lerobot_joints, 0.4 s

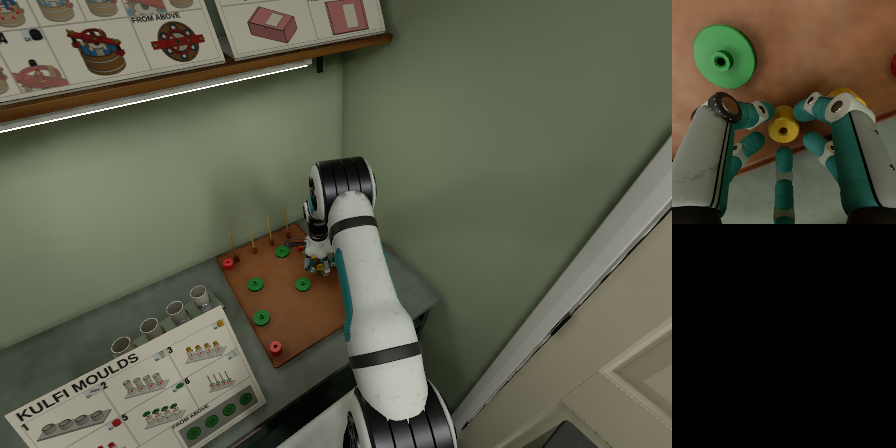R joints 22 58 83 0 39 61, 623 -226 40, 0 0 -100, 13 -99 0, 40, tips 0 -28 147, 27 -9 146, 16 23 147, -16 23 147, -27 -8 146. Torso joints 781. Base. Camera 11 138 912, 59 -42 -69, -57 -82 0
{"j1.pos": 21.8, "j2.pos": 58.0, "j3.pos": 83.0, "j4.pos": -0.2, "j5.pos": 39.0, "j6.pos": 61.0, "grip.pos": 25, "thumb_x.pos": 0.0, "thumb_y.pos": -27.6, "thumb_z.pos": 146.7, "index_x.pos": 26.7, "index_y.pos": -8.9, "index_z.pos": 146.2, "middle_x.pos": 16.3, "middle_y.pos": 22.7, "middle_z.pos": 146.7, "ring_x.pos": -16.2, "ring_y.pos": 22.6, "ring_z.pos": 146.6, "little_x.pos": -26.8, "little_y.pos": -8.4, "little_z.pos": 146.2, "t1.pos": 780.9, "forward.pos": 0.0, "left.pos": 0.0, "turn_left.pos": 0.0}

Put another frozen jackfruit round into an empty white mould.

{"j1.pos": 21.8, "j2.pos": 58.5, "j3.pos": 82.9, "j4.pos": -0.2, "j5.pos": 38.5, "j6.pos": 61.1, "grip.pos": 25, "thumb_x.pos": 0.0, "thumb_y.pos": -27.7, "thumb_z.pos": 146.7, "index_x.pos": 26.8, "index_y.pos": -9.0, "index_z.pos": 146.1, "middle_x.pos": 16.2, "middle_y.pos": 22.8, "middle_z.pos": 146.7, "ring_x.pos": -16.8, "ring_y.pos": 22.2, "ring_z.pos": 146.5, "little_x.pos": -27.0, "little_y.pos": -8.4, "little_z.pos": 146.2, "t1.pos": 780.9, "forward.pos": -0.1, "left.pos": 0.1, "turn_left.pos": 0.0}
